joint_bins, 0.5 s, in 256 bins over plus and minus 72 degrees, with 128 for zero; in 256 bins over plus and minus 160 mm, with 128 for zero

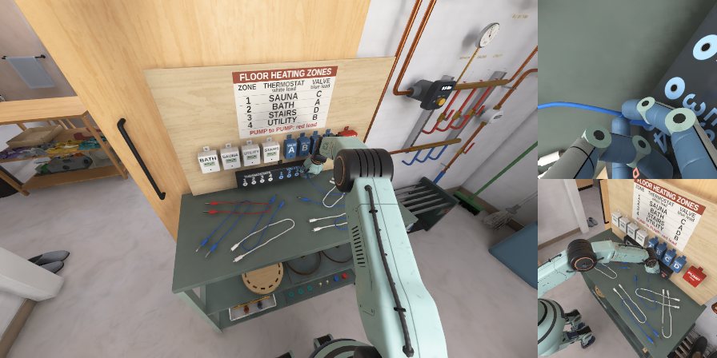R joints 20 53 58 14 42 -27, 695 -220 61, 37 0 -93, 93 -1 37, 15, tips 0 28 100, 10 -3 144, -8 -3 143. Torso joints 277. Base. Camera 51 186 685, 72 -21 -66, -28 -96 0

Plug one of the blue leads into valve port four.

128 126 132 129 126 127 21 128 128 129 126 129 127 131 131 127 128 128 128 128
